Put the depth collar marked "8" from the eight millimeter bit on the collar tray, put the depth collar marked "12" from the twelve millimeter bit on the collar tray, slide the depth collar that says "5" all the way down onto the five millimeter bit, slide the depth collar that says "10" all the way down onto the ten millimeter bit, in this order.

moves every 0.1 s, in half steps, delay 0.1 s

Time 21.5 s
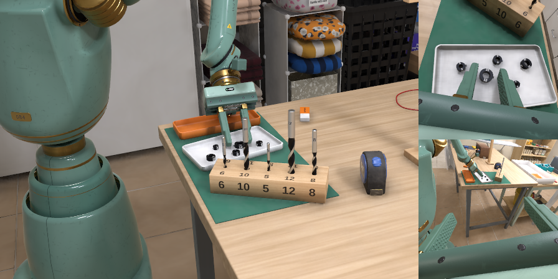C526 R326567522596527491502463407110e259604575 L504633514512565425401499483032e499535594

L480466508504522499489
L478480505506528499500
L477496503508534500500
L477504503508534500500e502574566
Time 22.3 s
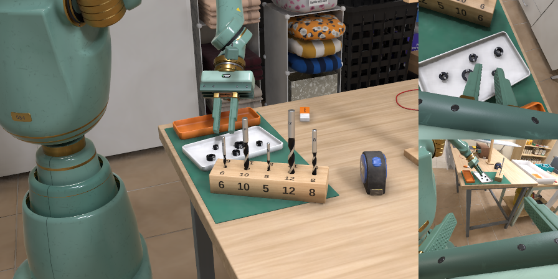C526 R325567522596527491502463407110e259604575 L495629516481573434404500528021e498553614

L485502503504520499500e505518497
L491500502504512501500e503508497
L496500499502504500500e502502498
L500500500
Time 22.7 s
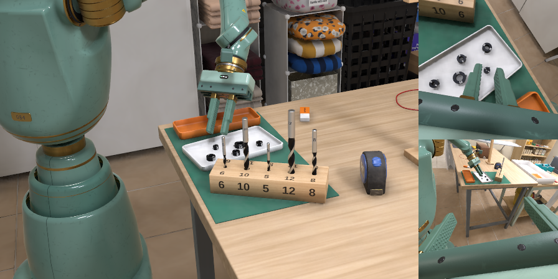C526 R325567522596527491502463407110e259604575 L492629516473575439408499540021e499556614

hold
hold
hold
L497510493
L495520487
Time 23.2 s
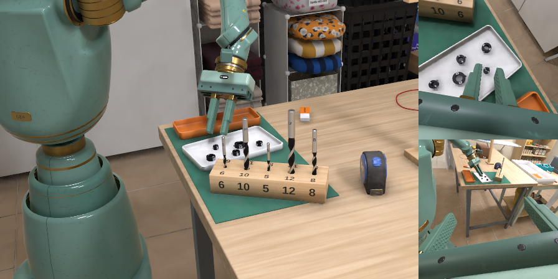C526 R325567522596527491502463407110e259604575 L492629516473575439408500540021e499556613

L493522486
L494520490
L497516495
L499510496
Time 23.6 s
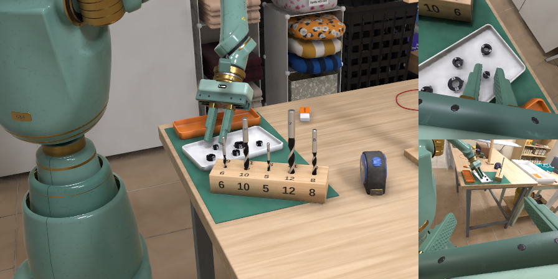C526 R326567522596527491502463407110e259604575 L491634513473575439408499540021e501557609

hold
hold
L500500500500500500485
hold
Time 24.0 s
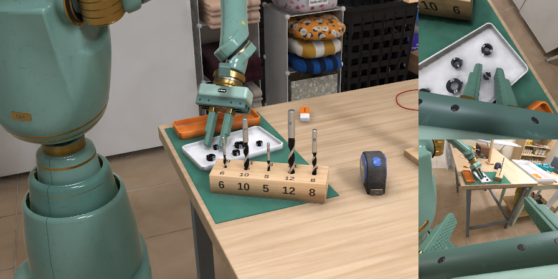C526 R326567522596527491502463407110e259604575 L491635513473575439408500540021e502557608

hold
hold
L500498502
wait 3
L500486500
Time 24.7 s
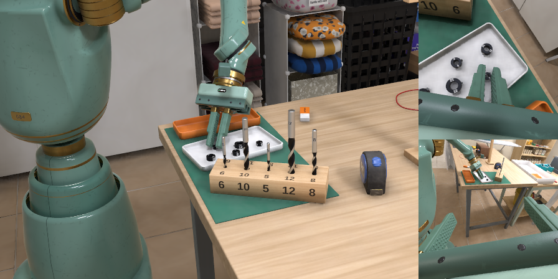C526 R326567522596527491502463407110e259604575 L491635513473575439408499540011e502557608

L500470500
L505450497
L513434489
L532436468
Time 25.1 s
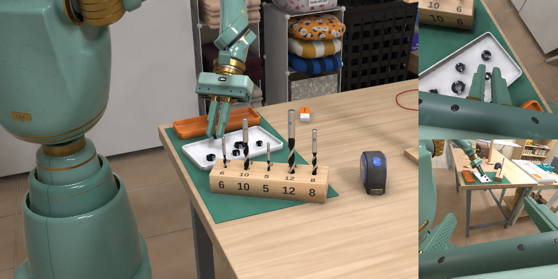C526 R325567522596527491502463407110e259604575 L492625512473575439408500540011e500552610

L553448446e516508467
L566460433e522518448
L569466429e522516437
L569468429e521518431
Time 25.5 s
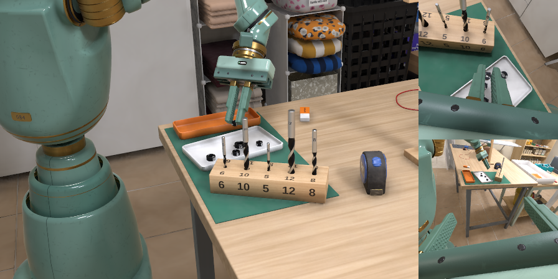C526 R326567522596527491502463407110e259604575 L505615498472575440409499541011e504555599

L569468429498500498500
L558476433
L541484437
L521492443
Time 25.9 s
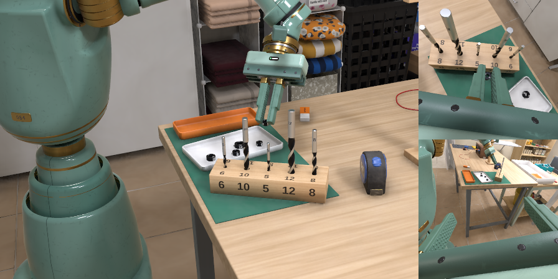C526 R326567522596527491502463407110e258604575 L517610483472575440409499541011e507558583

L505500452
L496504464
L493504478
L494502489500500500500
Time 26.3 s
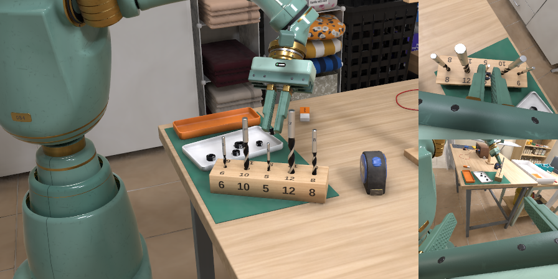C526 R326567522596527491502463407110e258604575 L517610475473575439409500541011e507560576

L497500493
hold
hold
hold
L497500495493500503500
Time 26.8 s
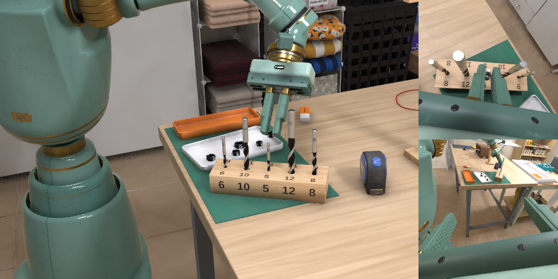C526 R326567522596527491502463407110e259604575 L517610474473575439409500541011e507560575

L494502490489500504500
L492504490489500504500
L494502490489500504500
L495502495493500505500
